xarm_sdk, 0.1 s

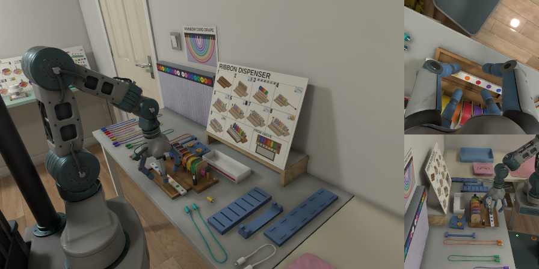R 308 256 51, 7 1 -100, 15 99 2, 69, tips 0 -44 157, 44 0 157, 0 44 157, -44 0 157. Base. Camera 157 -544 605, 33 82 -46, 91 -41 -9
arm.set_servo_cartesian([307.6, 256.4, 51.0, 178.7, 4.0, 171.5])
arm.set_gripper_position(367)
arm.move_thumb(0.0, -44.4, 157.1)
arm.move_index(44.0, 0.0, 157.3)
arm.move_middle(0.0, 43.8, 157.2)
arm.move_ring(-44.4, 0.0, 157.0)
base.move(0.0, 0.0, 0.0)

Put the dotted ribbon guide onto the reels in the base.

arm.set_servo_cartesian([300.4, 248.9, 50.7, 179.8, 6.7, 188.3])
arm.set_gripper_position(373)
arm.move_thumb(0.0, -44.8, 157.1)
arm.move_index(44.7, 0.0, 157.2)
arm.move_middle(0.0, 44.7, 157.1)
arm.move_ring(-45.3, 0.0, 156.9)
base.move(0.2, 0.0, 0.0)
